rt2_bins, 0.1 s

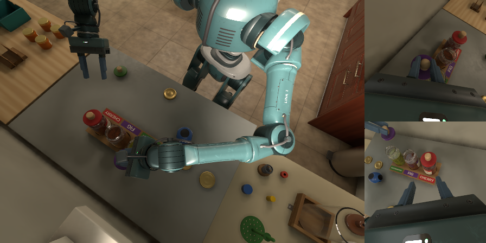R 550 -161 1084, 47 47 -75, 71 -70 0, 52. L 652 133 1045, 49 -59 -65, -77 -64 -1, 24. Base. Camera 594 319 1571, -29 -26 -92, -73 68 4

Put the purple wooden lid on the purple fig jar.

0 128 128 128 128 128 128 134 115 118 129 127 128 114 227 128 128 128
